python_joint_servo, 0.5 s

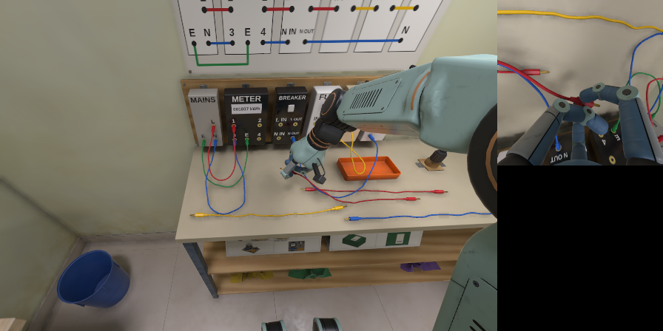R joints 3 8 102 23 52 -79, 480 54 74, 14 29 -95, 43 84 32, 18, tips 0 28 100, 11 2 129, -11 3 129. Torso joints 106. Base. Camera 75 205 535, 70 -4 -72, -6 -100 0
arm.servo_j([0.044, 0.141, 1.785, 0.398, 0.907, -1.378])
arm.gripper.move(0.018)
arm.move_thumb(0.000, 0.028, 0.100)
arm.move_index(0.011, 0.002, 0.129)
arm.move_middle(-0.011, 0.003, 0.129)
torso.move(0.106)
base.move(0.000, 0.000, 0.000)

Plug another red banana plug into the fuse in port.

arm.servo_j([0.087, 0.149, 1.714, 0.321, 0.877, -0.990])
arm.gripper.move(0.003)
arm.move_index(-0.003, 0.001, 0.119)
arm.move_middle(0.003, 0.002, 0.119)
